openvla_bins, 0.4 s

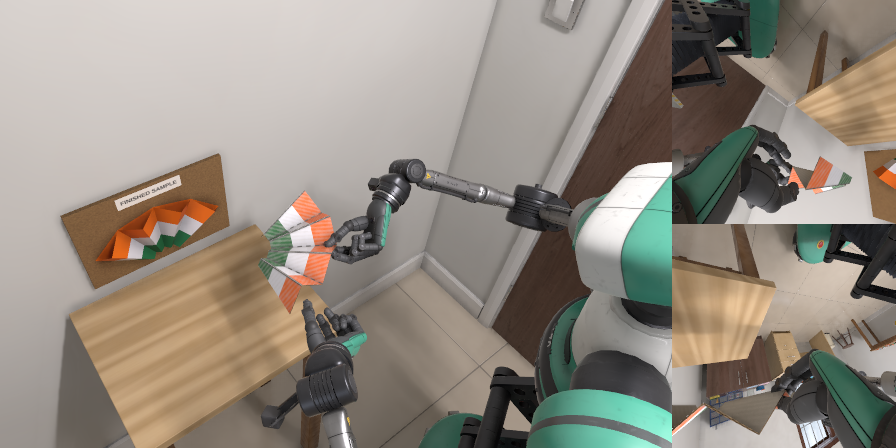R -10 46 1007, -89 27 -36, 24 96 15, 0, tips 12 40 124, 25 49 125, 6 51 126, -10 43 56, -22 42 51. L -32 151 876, -33 -63 70, -53 -48 -69, 34, tips 15 -22 124, 23 -71 125, 6 -71 125, -10 -40 66, -22 -39 60. Base. Camera 1002, 6 -68 -73

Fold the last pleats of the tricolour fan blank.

125 125 116 181 126 118 0 128 128 128 127 124 126 128 127 127 128 128 128 128 128 128 134 139 136 116 97 157 88 128 128 128 128 128 128 128 128 128 128 128 128 128 128 128 128 128 128
